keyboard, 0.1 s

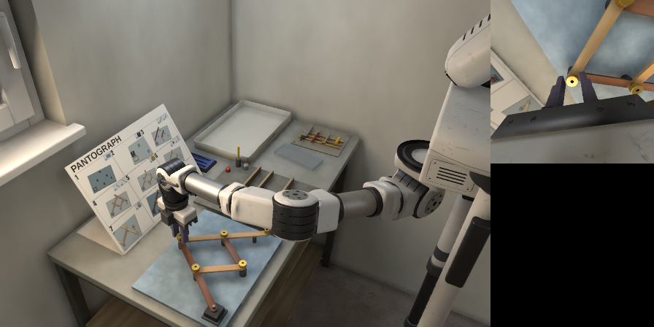R -180 865 845, 0 100 0, 75 0 -67, 28. Camera 928, 0 59 81, 100 -1 0

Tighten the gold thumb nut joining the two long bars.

> q11 x8
